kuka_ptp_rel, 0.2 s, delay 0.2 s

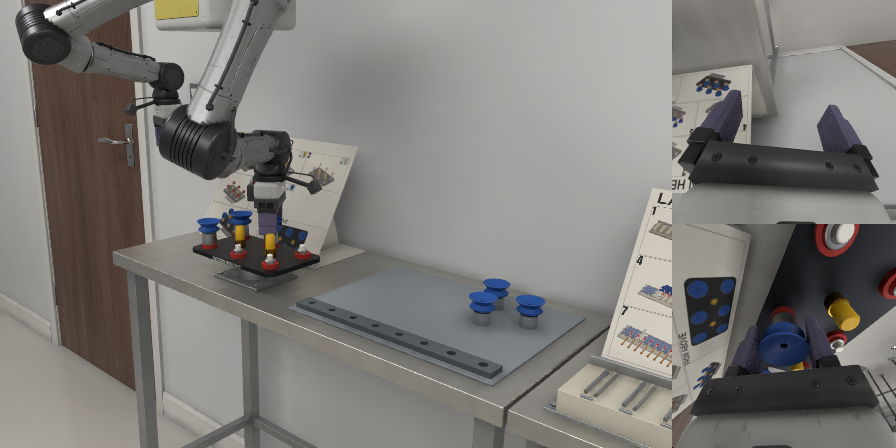R joints -29 -2 -45 105 -21 -86 78, 108 27 103, 0 0 -100, -58 -81 0, 50. L joints -66 18 39 130 44 -76 -16, 24 474 231, 0 0 -100, 0 100 0, 94. Torso joints 675. Base. Camera -477 -1253 489, 49 83 -26, 86 -50 1

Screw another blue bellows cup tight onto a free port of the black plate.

R: PTP_REL {A1 0.03, A2 -0.08, A3 0.21, A4 -0.19, A5 0.29, A6 0.06, A7 25.17}
R: GRIP(40.4)
L: PTP_REL {A1 0.05, A2 -0.02, A3 -0.09, A4 -0.16, A5 -0.08, A6 0.10, A7 -0.07}
SET_torso({t1 1.0})
